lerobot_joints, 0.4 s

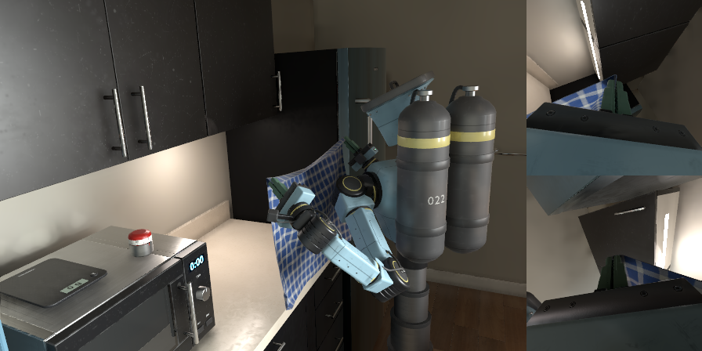R joints 59 14 -72 134 -55 -55 -5, 334 78 1364, 50 50 70, 50 49 -71, 2. L joints -57 2 130 106 -16 71 13, -120 534 1366, 90 17 39, -26 -51 82, 2. Torso joints 352. Camera -1141 861 1678, 93 -27 -26, -30 -95 -7
{"right_j1.pos": 58.7, "right_j2.pos": 14.2, "right_j3.pos": -72.4, "right_j4.pos": 133.6, "right_j5.pos": -55.1, "right_j6.pos": -54.5, "right_j7.pos": -4.5, "right_grip.pos": 2, "left_j1.pos": -56.8, "left_j2.pos": 2.4, "left_j3.pos": 130.0, "left_j4.pos": 106.3, "left_j5.pos": -16.2, "left_j6.pos": 71.0, "left_j7.pos": 13.4, "left_grip.pos": 2, "t1.pos": 352.3}

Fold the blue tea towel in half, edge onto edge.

{"right_j1.pos": 59.2, "right_j2.pos": 13.9, "right_j3.pos": -71.8, "right_j4.pos": 133.4, "right_j5.pos": -55.1, "right_j6.pos": -54.1, "right_j7.pos": -4.3, "right_grip.pos": 0, "left_j1.pos": -56.8, "left_j2.pos": 3.0, "left_j3.pos": 130.5, "left_j4.pos": 106.3, "left_j5.pos": -15.7, "left_j6.pos": 70.3, "left_j7.pos": 13.3, "left_grip.pos": 0, "t1.pos": 352.3}
